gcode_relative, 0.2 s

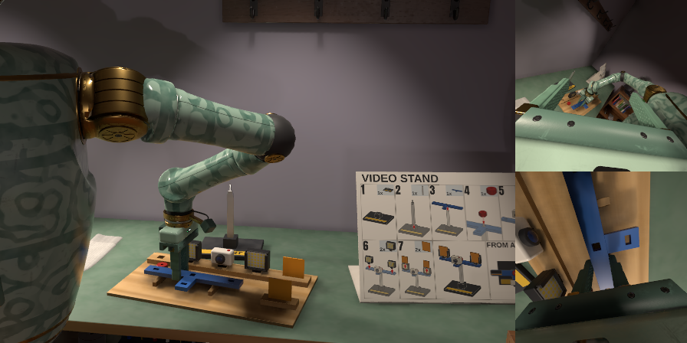R 340 -340 40, 0 1 -100, -88 47 0, 29. L 407 82 486, 3 -99 -10, -92 -7 39, 110. Camera -889 -308 626, 95 -17 -27, -17 -99 1

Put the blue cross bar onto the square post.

T1 G91 G1 X9.0 Y-4.8 Z32.9 A0.1 B0.0 C0.5 S0.3
